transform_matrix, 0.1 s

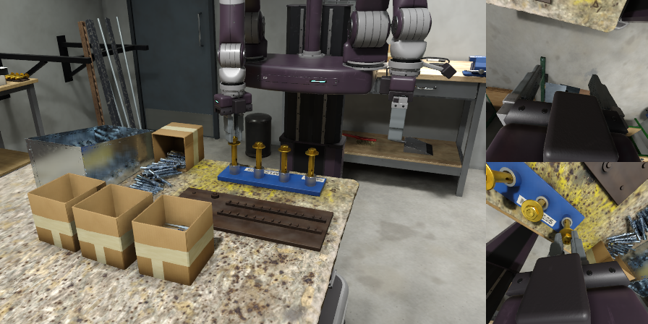R 346 -120 129, 1 0 -100, 77 -64 1, 18. L 388 305 215, 0 0 -100, -100 0 0, 94. Base. Camera 1328 311 509, -85 -35 -39, -37 93 -2
right matrix: 0.643 0.766 0.010 0.346 0.766 -0.643 0.001 -0.120 0.007 0.007 -1.000 0.129; gripper: 0.018
left matrix: 0.005 -1.000 0.003 0.388 -1.000 -0.005 -0.001 0.305 0.001 -0.003 -1.000 0.215; gripper: 0.094
base: 0.000 0.000 0.000

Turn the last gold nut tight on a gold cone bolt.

right matrix: 0.931 0.364 0.010 0.346 0.364 -0.932 0.004 -0.120 0.011 0.000 -1.000 0.129; gripper: 0.011
